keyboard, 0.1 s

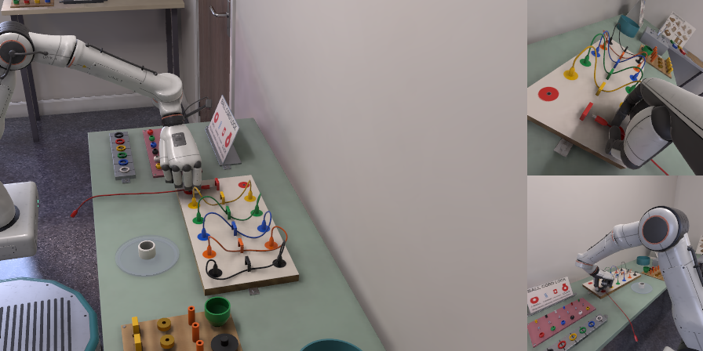R -162 977 1466, 10 99 3, 27 0 -96, 0, tips 24 56 155, 26 75 158, 9 64 90, -14 61 80, -31 59 73. Base. Camera 1002, 2 53 85, 100 -4 0

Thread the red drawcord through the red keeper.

> d2 w1
